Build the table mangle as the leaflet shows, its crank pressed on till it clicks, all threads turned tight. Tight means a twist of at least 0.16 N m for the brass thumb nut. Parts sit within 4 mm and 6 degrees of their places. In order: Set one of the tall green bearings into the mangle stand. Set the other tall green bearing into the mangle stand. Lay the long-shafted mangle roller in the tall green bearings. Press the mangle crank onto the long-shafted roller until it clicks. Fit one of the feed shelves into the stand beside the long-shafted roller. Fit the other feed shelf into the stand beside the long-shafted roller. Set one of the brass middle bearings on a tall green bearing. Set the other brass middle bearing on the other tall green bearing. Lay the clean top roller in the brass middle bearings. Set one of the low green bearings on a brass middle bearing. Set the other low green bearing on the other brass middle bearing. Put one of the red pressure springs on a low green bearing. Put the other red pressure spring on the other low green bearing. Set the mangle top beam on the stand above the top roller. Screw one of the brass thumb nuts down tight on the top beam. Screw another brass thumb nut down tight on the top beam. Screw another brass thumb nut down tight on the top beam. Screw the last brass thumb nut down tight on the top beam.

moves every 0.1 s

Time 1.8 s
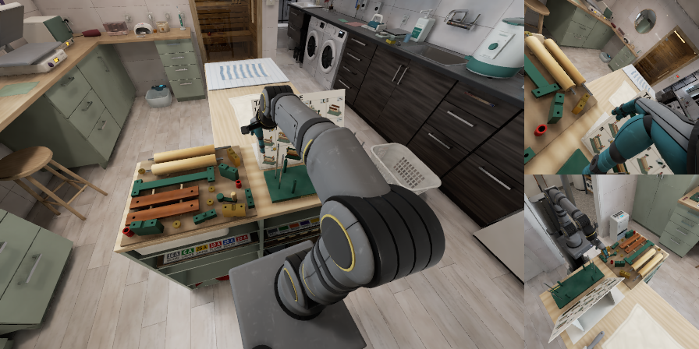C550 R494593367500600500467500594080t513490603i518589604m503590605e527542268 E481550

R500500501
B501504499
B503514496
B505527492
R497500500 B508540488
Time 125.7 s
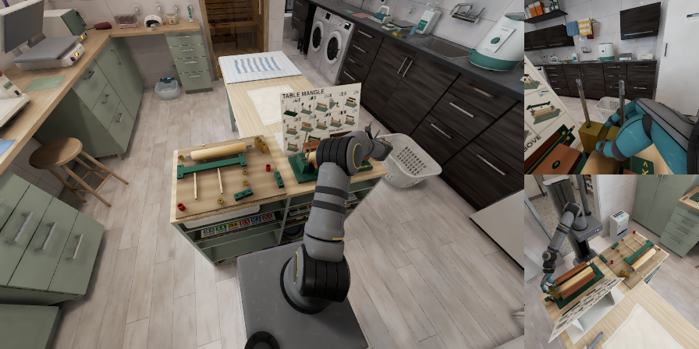C552 R618636405483566574598500522022t512520605i518555606m503555606e543573322 E487552

Rt500499499i500502499m500502499
Rt500498500i500503500m500503500
Rt500492500i500509500m500508500
Rt500491500i500511500m500510500
Rt500494500
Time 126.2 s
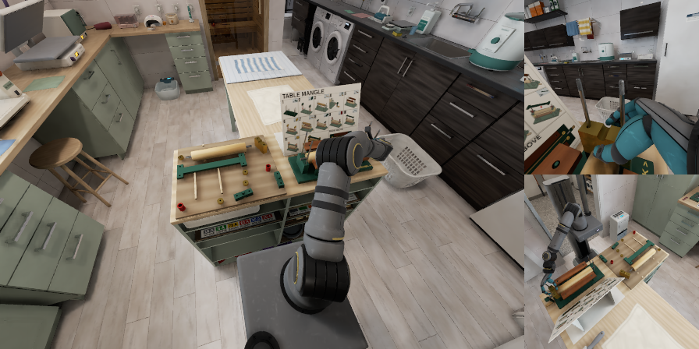C552 R618636405483566574598501522038t512513605i518564606m503564606e543573322 E487552

Ri500504500
Ri500501500m501501500
hold
R500492500
R500478500
R500458500
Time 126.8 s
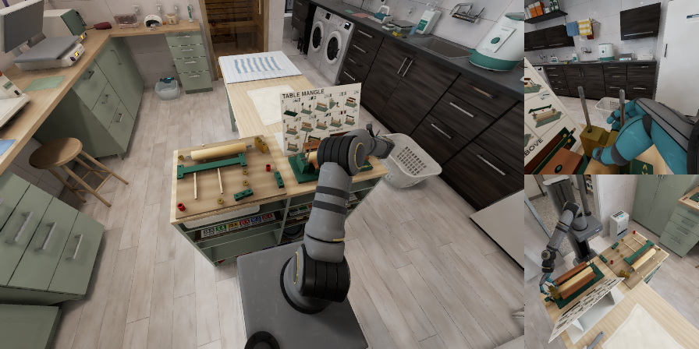C552 R618631405483566573598501522042t512512605i518566606m504566606e543571321 E487552

R500441500
R492435501500499500500
R477439504500498500500
R458456507499497500500e470480487
R441476509499495500500e465481486
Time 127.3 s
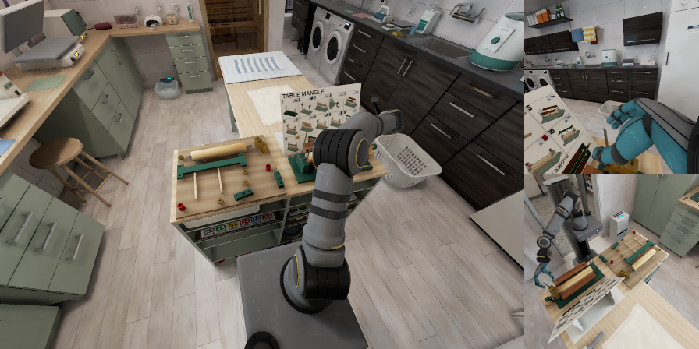C552 R608606406481566573597501525042t512512605i518566606m504566606e537560314 E487552

R431492511499494500500
R426499512499493499500
R426501512499493499500
R425501511499493500500
R426504511498494500500
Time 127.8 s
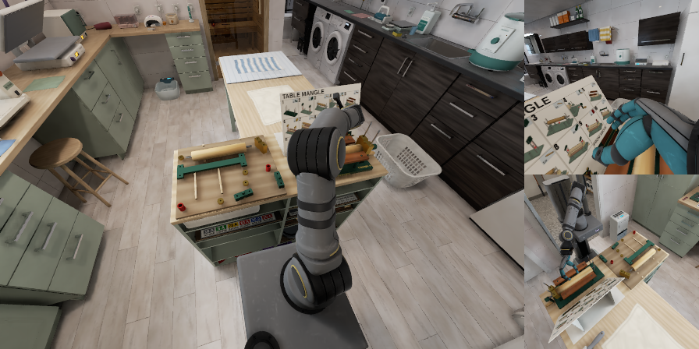C552 R574606411474567570594500535042t512512605i518566606m504566606e522554306 E487552

R427508511498494500500
R428515512499494499500
R429521512499493499500e469510498
R431527511499493500500e470513501
R433531511499493500500
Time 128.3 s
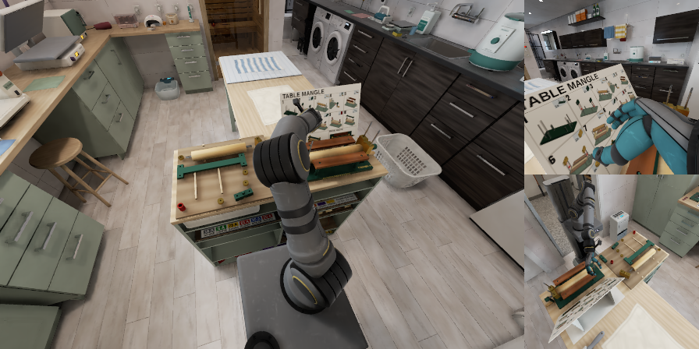C552 R541615416468569565590500544042t512512605i518566606m504566606e507557304 E487552

R434534510499493500500
R435535510499493499500
R435536510499493499500
R435536510499494500500
R439534510499494500500
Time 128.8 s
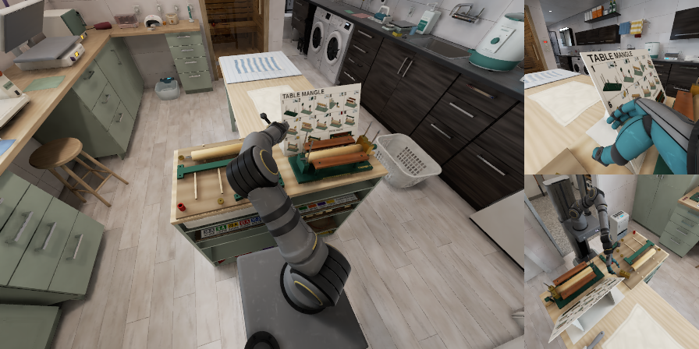C552 R511631421462570561585500553042t512512605i518566606m504566606e493568306 E487552

R447530509499494500500
R460528506499495500500
R476528504
R488525502
R496517501
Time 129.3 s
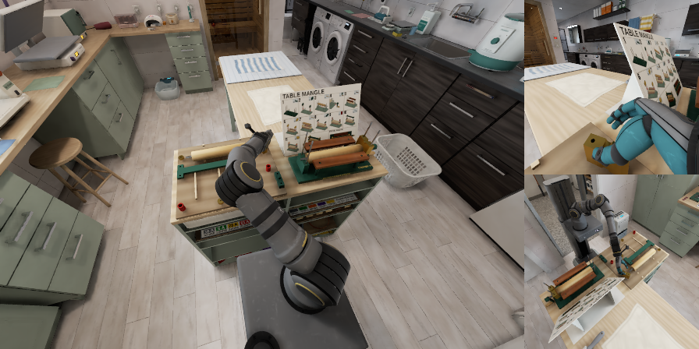C552 R496644423459571558582500557042t512512605i518566606m504566606e485580308 E487552

R500508500
hold
hold
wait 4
R502500501
hold
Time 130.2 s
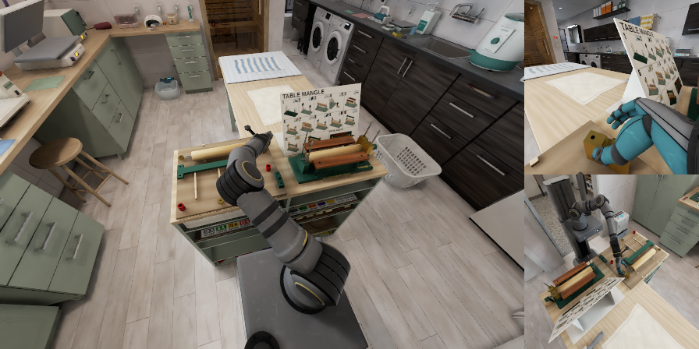C552 R497645423459571558582500557042t512512605i518566606m504566606e486581309 E487552

hold
R501499500
hold
hold
R500509500500500499500t500506500i500494500m500494500
R500518500501501499500
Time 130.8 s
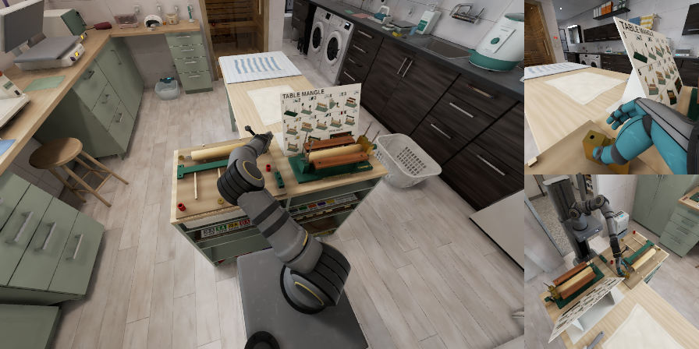C552 R497647423460571558582500557037t512514605i518564606m504564606e486581309 E487552

R501522500i500494500m500494500
R501519500t500505500i500493500m500494500
R501512500t500504500i500493500m500494500
Rt500504500i500493500m500494500
Rt500505500i500497500m500494500
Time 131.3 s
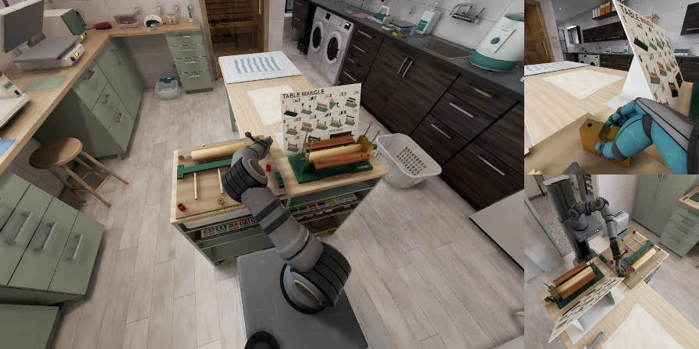C552 R497653423460570559582499557022t513520605i518555606m504555606e488583312 E487552

Rt500505500i500499499m500499499
Rt500504499i500494498m500497498
Rt501512497i500489497m500495498
Rt502520493i499484495m500491497
Rt502523492i499483494m500491497
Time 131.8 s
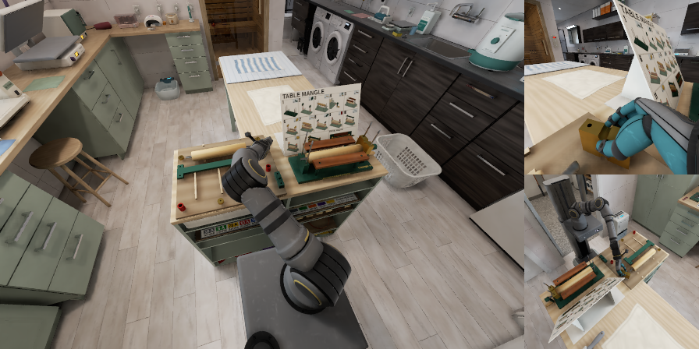C552 R497654423460571559582499557019t513522604i518553606m503554605e488583312 E487552

Rt502523492i499483494m500491497
R501497500
R503485498
R507471496
R518457488500503500500
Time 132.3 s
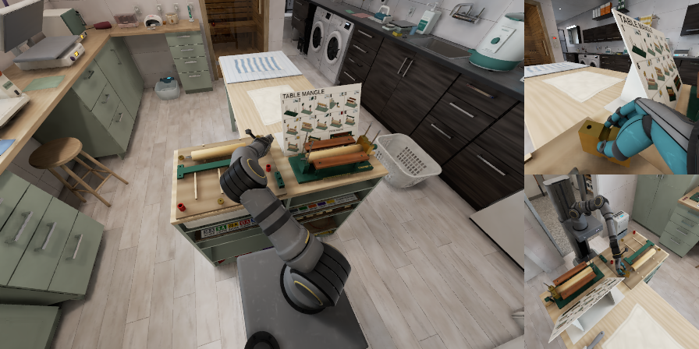C552 R498648422460571559582499557018t511522605i519552606m503554606e488580310 E487552

R528451480500507500500
R535449474500509500500t505524491
R537449473500509500500
R539450473500509500500
R538451474500509500500e492489474
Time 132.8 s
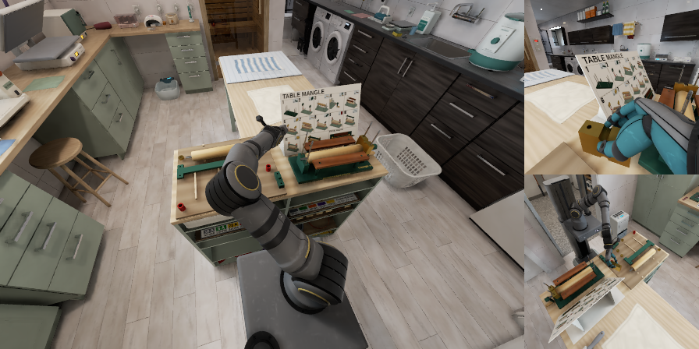C552 R512628412467571563588499547018t511522604i519552606m503554606e484570298 E487552

R538451474500509500500
R537451474500509500500
R538451473500510500500
R539452473500511500500
R541456471500510500500t506524492m501491496
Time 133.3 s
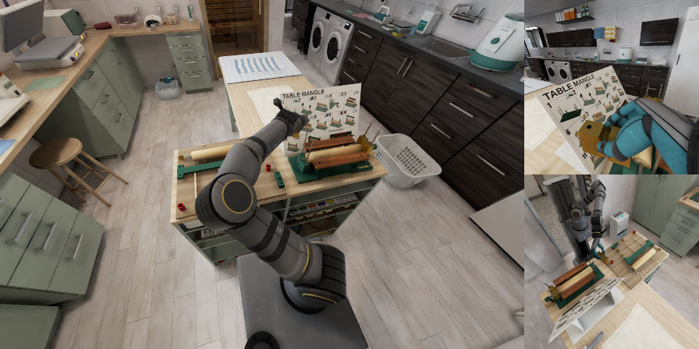C552 R531604399478571567595500531018t511522604i519552606m503554606e482566288 E487552

R543463470501509500500
R541479471501507500500
R536495476500506499500
R522505485
R510506494
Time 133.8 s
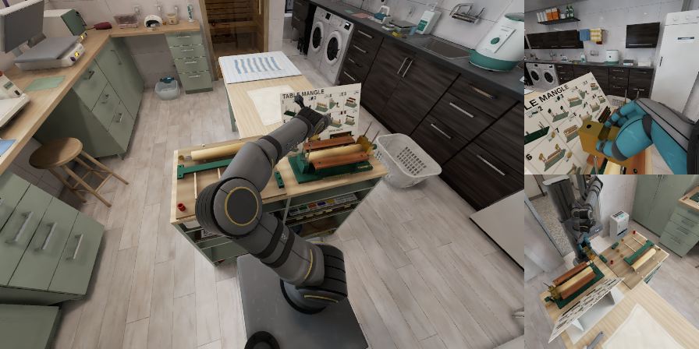C552 R546599388484571569597499523018t512522604i519552606m504553605e484562283 E487552

hold
R501500500
R501499500
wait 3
R500501500500501501500
R501503500
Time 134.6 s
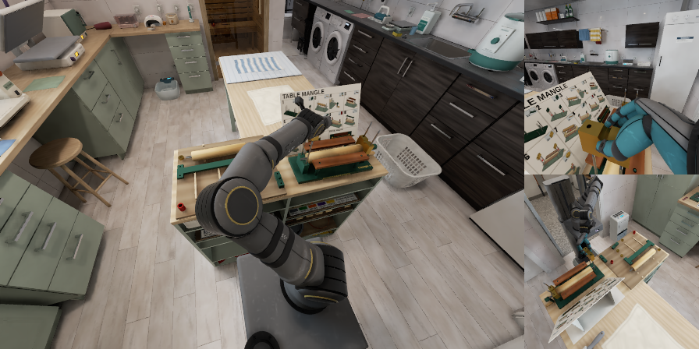C552 R546600388485571569598500522018t512522604i519552606m504553605e484562283 E487552

R501504501500502501500
R501504501499502501500
R501504501499502501500
R500504500
R501504500
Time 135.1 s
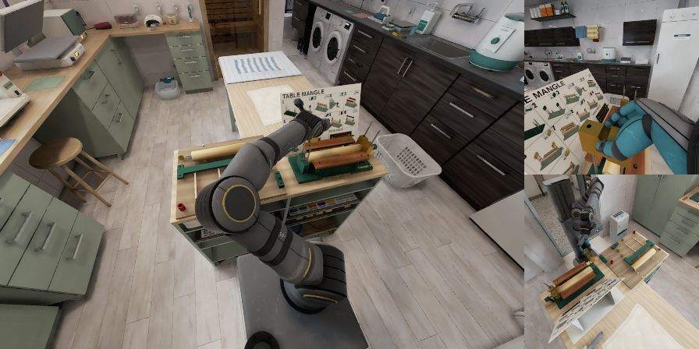C552 R546603389486571569598501519018t512522604i519552606m504553605e484563285 E487552

R500504500
R501504500
R501504500
hold
Rt506524491i498484494
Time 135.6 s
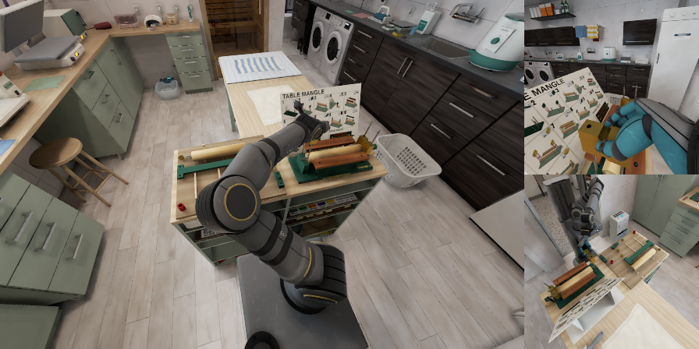C552 R546605389486571569598501520018t513522604i519552606m504553605e484563285 E487552

hold
hold
R500507499
R500514499
R500513499
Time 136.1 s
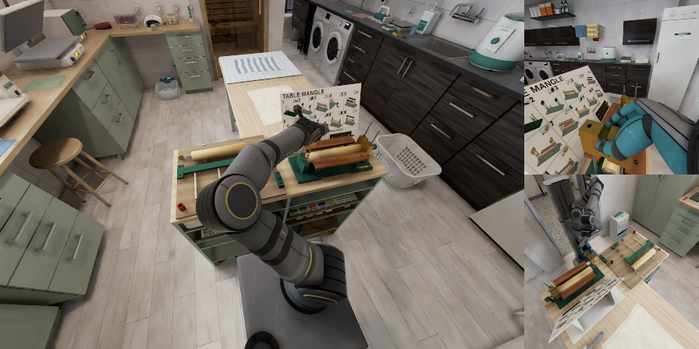C552 R546608389486571569598501520018t514522604i518553606m504553605e484563285 E487552

R501506500
hold
hold
Rt502523492
R500500499
R500494499
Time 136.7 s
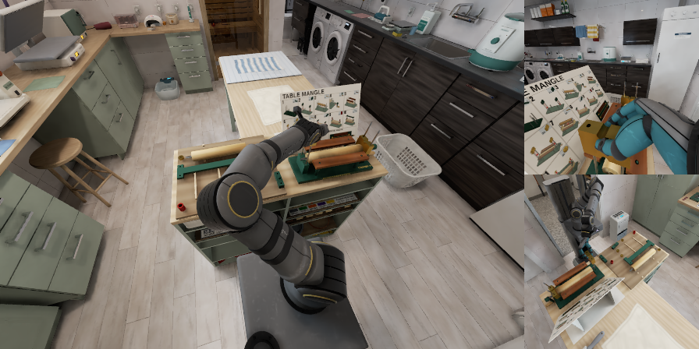C552 R546608389486571569598501520018t515522604i518553606m504553605e484563286 E487552

R500488499
R501488499
R500493500
R501504500
R501512500
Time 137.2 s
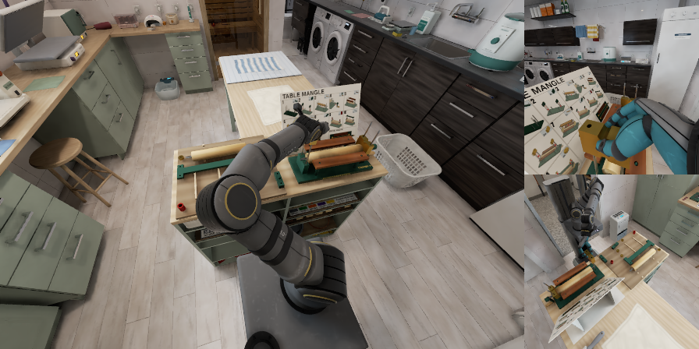C552 R546606389486571569598501520018t513522604i517553606m504553605e484563285 E487552

R501511499
hold
hold
Rt501524492m500492497
hold
R500501499
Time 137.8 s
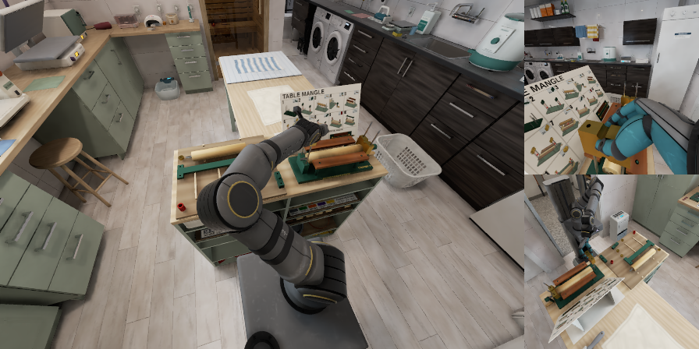C552 R546608389486571569598501520018t514522604i518553606m504553605e484563286 E487552

R501494498
R501488498
R501488498
R500493499
R501504500
